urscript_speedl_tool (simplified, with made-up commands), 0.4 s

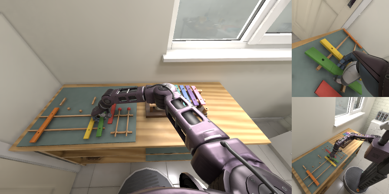R -268 521 297, 0 100 0, -100 0 -10, 21, tips 12 22 104, 20 56 106, 6 57 105, -8 33 51, -18 33 46. Base. Head -13 47. Camera 553, 0 73 68, 100 0 0

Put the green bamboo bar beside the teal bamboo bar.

speedl(in_tool([-0.009, -0.040, -0.093, 0.00, 0.00, 0.00]), a=5)
rq_move(234)
set_thumb([0.000, 0.000, 0.000])
set_index([0.000, 0.000, 0.000])
set_middle([0.000, 0.000, 0.000])
set_ring([0.001, 0.001, -0.007])
set_little([0.000, 0.000, -0.003])
set_base([0.000, 0.000, 0.000])
set_head([0.00, 0.00])
